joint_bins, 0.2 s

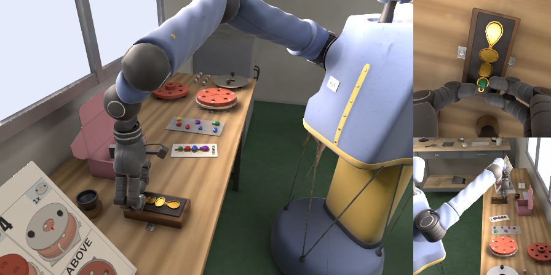R joints 114 -9 -122 57 -72 38 90, 910 180 862, 0 0 -100, 42 91 0, 18, tips 0 -21 159, 15 20 160, -15 18 160. Torso joints 468. Base. Camera 912 733 1361, -27 -81 -52, -95 32 0

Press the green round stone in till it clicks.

128 128 128 128 128 128 128 30 128 128 128 128 128 128 128 128 128 128 128 128 128
